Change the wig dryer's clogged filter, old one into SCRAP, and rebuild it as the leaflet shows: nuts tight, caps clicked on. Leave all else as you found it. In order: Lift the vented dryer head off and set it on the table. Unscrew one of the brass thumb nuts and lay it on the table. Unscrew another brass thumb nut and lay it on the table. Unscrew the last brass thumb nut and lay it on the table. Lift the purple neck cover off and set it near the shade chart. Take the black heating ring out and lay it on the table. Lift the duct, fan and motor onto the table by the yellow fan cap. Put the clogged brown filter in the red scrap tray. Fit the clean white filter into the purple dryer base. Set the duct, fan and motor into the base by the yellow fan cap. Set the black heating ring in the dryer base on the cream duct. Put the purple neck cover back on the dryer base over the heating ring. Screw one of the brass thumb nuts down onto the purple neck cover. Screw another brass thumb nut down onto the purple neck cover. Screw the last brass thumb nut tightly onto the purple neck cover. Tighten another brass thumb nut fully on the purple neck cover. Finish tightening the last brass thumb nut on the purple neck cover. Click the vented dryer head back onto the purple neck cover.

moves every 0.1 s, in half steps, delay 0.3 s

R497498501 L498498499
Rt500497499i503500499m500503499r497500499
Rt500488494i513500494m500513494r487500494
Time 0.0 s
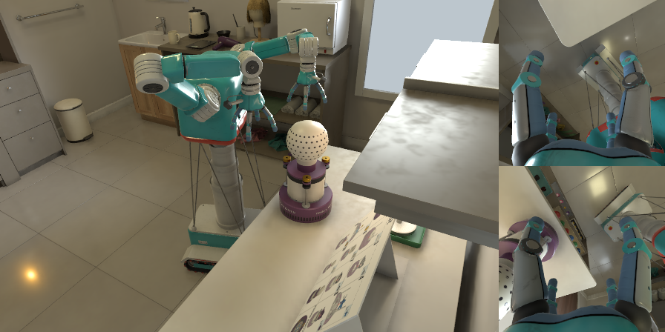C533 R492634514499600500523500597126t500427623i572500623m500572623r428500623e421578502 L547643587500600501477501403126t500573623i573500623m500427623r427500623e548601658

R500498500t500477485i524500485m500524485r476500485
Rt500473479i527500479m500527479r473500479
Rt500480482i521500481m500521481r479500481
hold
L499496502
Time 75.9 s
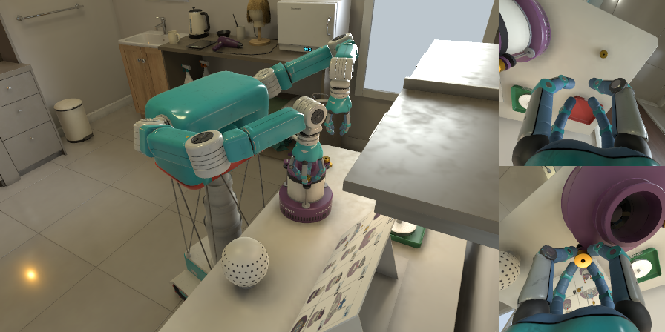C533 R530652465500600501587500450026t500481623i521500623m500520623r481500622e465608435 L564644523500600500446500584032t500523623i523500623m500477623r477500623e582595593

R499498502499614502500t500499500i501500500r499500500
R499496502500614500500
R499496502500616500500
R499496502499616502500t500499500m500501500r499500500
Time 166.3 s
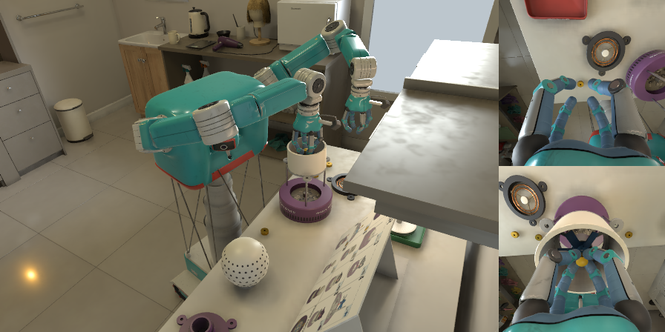C533 R533636482500600499401500485012t500489622i511500623m500514624r486500624e470591447 L582646526499600500514500401029t500521623i521500623m500479623r479500623e576584599

R478502403i484502490m499480488r521502488
R474506391i484502490m499480488r521502488
R474508391i484502490m499480488r521502488
R475520400i484502491m499480489r521502489
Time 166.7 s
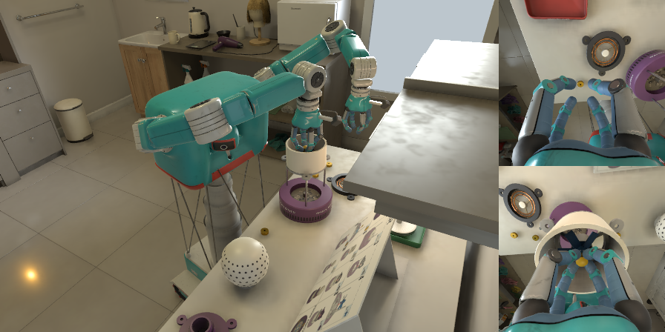C533 R530632469500600499401500486012t500489622i511500622m500514623r486500624e463592440 L582646526499600500514500401029t500521623i521500623m500479623r479500623e576584599

R480538415i484502491m498480489r521502489
R486564438i484502491m498480488r521502488
R491586458i484502491m498479489r521502488
R494602472i484502491m498479489r521502488
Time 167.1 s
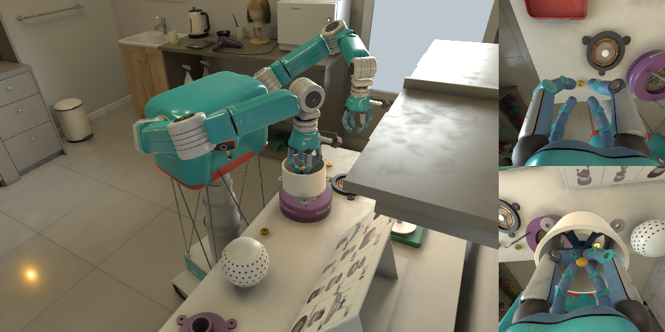C533 R525637446500600499401500486012t500489622i511500622m500514624r486500624e455597430 L582646526499600500514500401029t500521623i521500623m500479623r479500623e576584599

R495608481498502499500i484502491m498479488r521502488
R494604487i484503491m498479488r521503488
R495590491t499510495i484503491m498479488r521503488e497540490
R498568495i484503491m498479488r521503488
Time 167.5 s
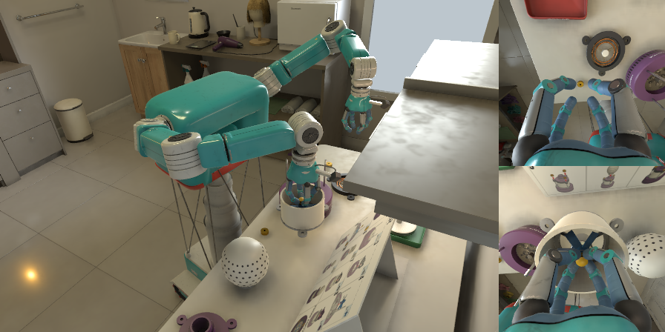C533 R524657437500600499401500485012t500489622i511500623m500514624r486500624e452608425 L582646526499600500514500401029t500521623i521500623m500479623r479500623e576584599

R498544499i484503491m498479488r521503488
R499520502i484503491m498479488r521503488
Ri484503491m498479487r521503487
Ri484503491m498479487r521503487
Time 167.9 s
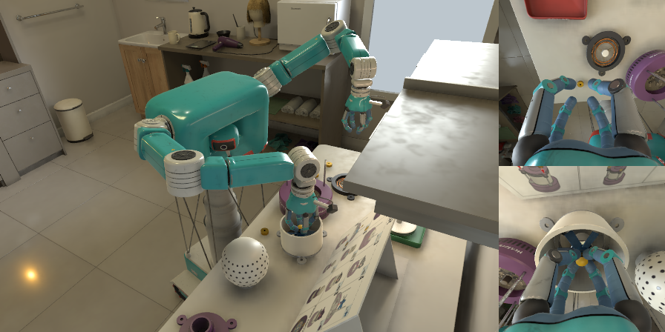C533 R523676435500600499401500486012t500489623i511500623m500514624r486500624e452616424 L582646526499600500514500401029t500521623i521500623m500479623r479500623e576584599

Ri484503491m498479487r521503487
Ri485503491m498479487r521503487
Ri485503491m498479487r521503487
Ri485503491m498479487r521503487
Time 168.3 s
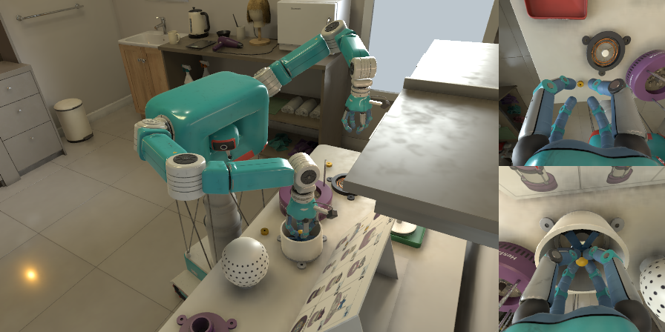C533 R523678435500600499401500486012t500489623i511500623m500514624r486500624e452616424 L582646526499600500514500401029t500521623i521500623m500479623r479500623e576584599

R497492501t499509495i485503492m498479488r521503488
Rt499509495i485503492m498479488r521503488
Rt499509495i485503492m497479488r521503488
Rt499509495i485503491m497479487r521503487
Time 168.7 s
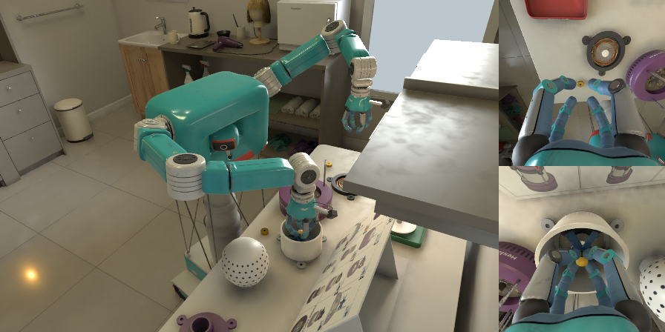C533 R523678435500600499401500486012t500489623i511500623m500514624r486500624e452616424 L582646526499600500514500401029t500521623i521500623m500479623r479500623e576584599

Rt499509495i485503491m497479487r521503487
R499496502t499509495i485503491m497479487r521503487
R499500502502500501500t499509495i485503491m497479487r521503487
R500504500503500503500t499509495i485503491m497479487r521503487
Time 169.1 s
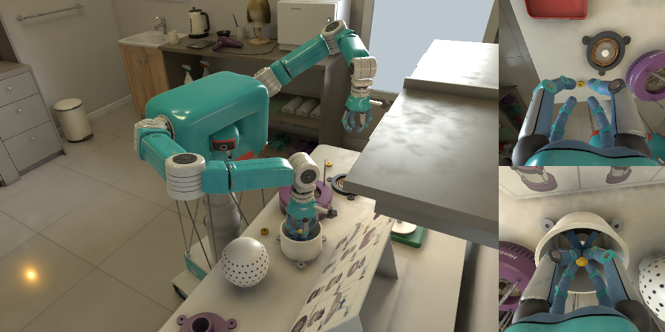C533 R523678435500600499401500486012t500489623i511500623m500514624r486500624e452616423 L582646526499600500514500401029t500521623i521500623m500479623r479500623e576584599

R500504500503500503500t499509495i485503492m497479487r521503487
R500504500503500503500t499509495i485504492m497479487r521503487
R502504501t499509495i485504492m497479487r521503487
R502504501501500503500t499509495i485504491m497479487r521503487
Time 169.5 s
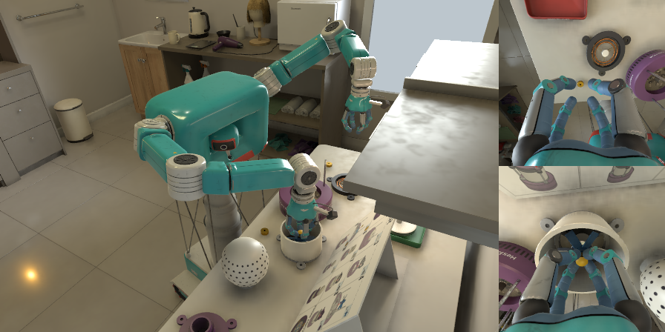C533 R523679435499600500401499486012t500489623i511500623m500514624r486500624e453617424 L582646526499600500514500401029t500521623i521500623m500479623r479500623e576584599

R497494501500500500500t499509495i485504491m497479487r521504487
Rt499508496i485504492m497479488r521504488
Rt499509495i486504492m497479487r521504487
Rt499509495i486504492m497479487r521504487
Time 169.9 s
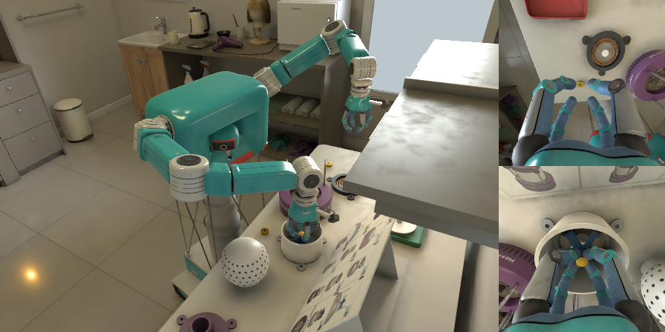C533 R524680435497600502401497486012t500489623i511500623m500514623r486500623e454618424 L582646526499600500514500401029t500521623i521500623m500479623r479500623e576584599

Rt499509495i486504492m497479487r521504487
Rt499508495i486504492m497479487r521504487
R499496502t500506497i490503495m498486492r515503492
Rt500501500i498501499m499496499r504501499
R499490502t500499500i501500500m500501500r499500500
R499472502t500498500i502500500m500502500r498500500
R497452501t500497499i503500499m500503499r497500499
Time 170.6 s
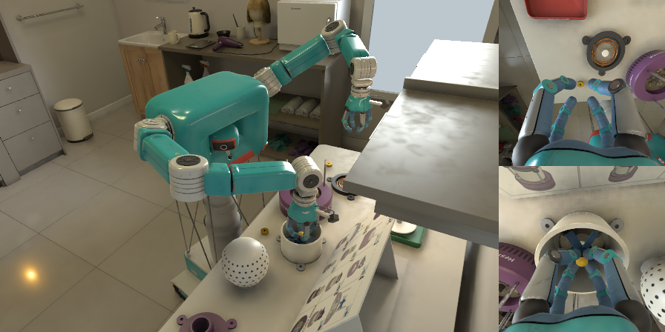C533 R523680435498600501401498486013t500488623i512500623m500515623r486500624e453617424 L582646526499600500514500401029t500521623i521500623m500479623r479500623e576584599

R488436502500498500500t500494500i506500500m500505500r495500500
R474432500500496500500t500493500i507500500r495500499
R448434496500492500500m500503500r496500500
R422438497500486500500
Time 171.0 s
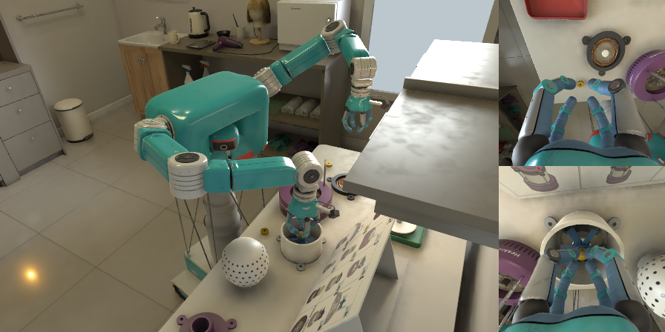C533 R523673435498600501401498486018t500485623i514500623m500517623r483500624e452613424 L582646526499600500514500401029t500521623i521500623m500479623r479500623e576584599

R403442496500484500500r499500500
R393440494499484497500
R390442495499482497500
R392444496498482499500
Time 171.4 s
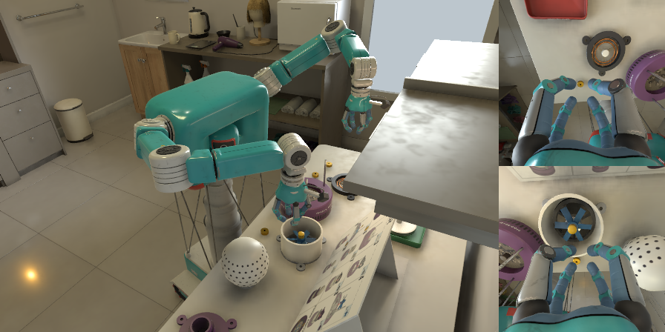C533 R510660434498600501402498478028t500479623i520500623m500521623r479500623e437606419 L582646526499600500514500401029t500521623i521500623m500479623r479500623e576584599

R400446497500484500500
R415454497500486500500
R437466496500490500500
R460478499500494500500
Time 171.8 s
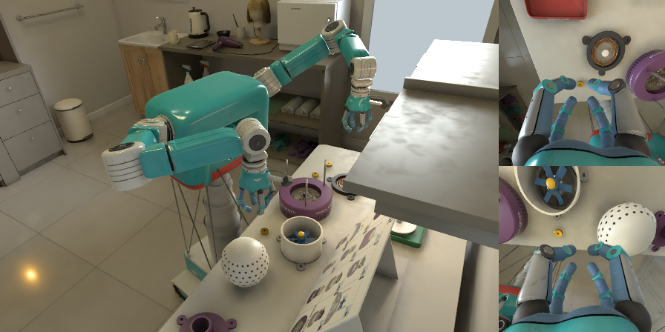C533 R487648432499600500406499466028t500479623i520500623m500521623r479500623e414600416 L582646526499600500514500401029t500521623i521500623m500479623r479500623e576584599

R480488501
hold
hold
hold
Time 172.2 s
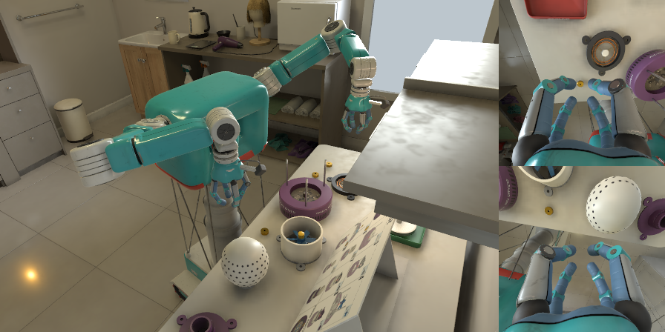C533 R475642432500600500409500460028t500479623i520500623m500521623r479500623e405599417 L582646526499600500514500401029t500521623i521500623m500479623r479500623e576584599

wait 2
R500500500
hold
R499498502
hold
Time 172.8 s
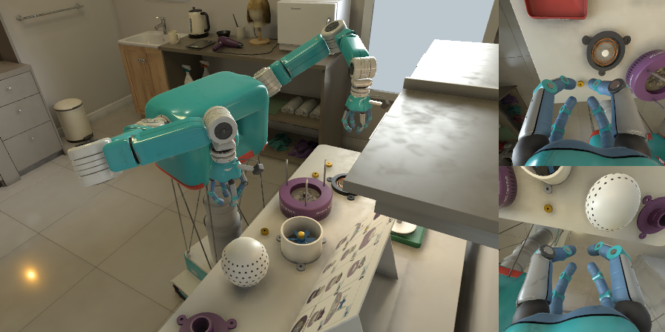C533 R475641432500600500408500460028t500479623i520500623m500521623r479500623e405599417 L582646526499600500514500401029t500521623i521500623m500479623r479500623e576584599

hold
L484498487t500498499i498500499m500502499r503500499
L464498471t500494498i492500497m500508497r509500497
L443496454t500497499i496500499m500504499r505500498
L430496442t500494498i491500497m500509497r509500496
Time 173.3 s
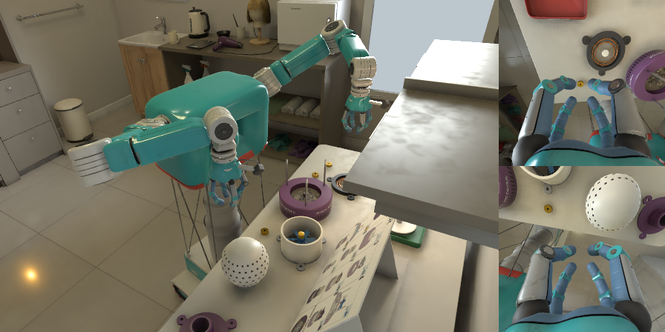C533 R475642432500600500408500460028t500479623i520500623m500521623r479500623e405599417 L581646525499600500514500401028t500521623i521500623m500479623r479500623e576584598

L421496434t500503502i504500502m500496502r496500502e485480425
L416498430t500503501r495500502e478478420
L415498427m500494502
L417496428
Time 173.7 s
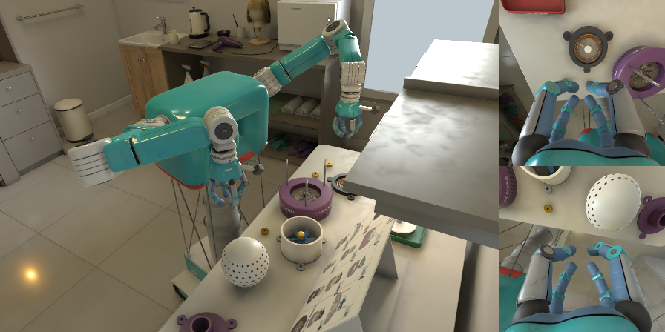C533 R475642432500600500408500460028t500479623i520500623m500521623r479500623e405599417 L567646513500600500514500401017t500516622i514500621m500486621r486500621e574581585

L415496427
L416496430
L422496437e456494427
Re499494502 L433496446e458496438
